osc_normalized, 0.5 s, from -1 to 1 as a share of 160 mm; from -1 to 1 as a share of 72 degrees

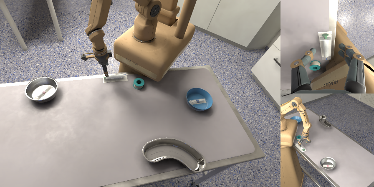R 277 -72 883, -17 3 -98, -70 -71 10, 55, tips 0 -35 122, 10 34 124, -10 34 123. Camera 749 339 1529, -55 -24 -80, -52 85 11

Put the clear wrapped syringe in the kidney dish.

[-0.008, 0.008, -0.276, -0.002, 0.000, -0.012, -0.05, 0.000, 0.000, 0.000, 0.000, 0.000, 0.000, 0.000, 0.000, 0.000]
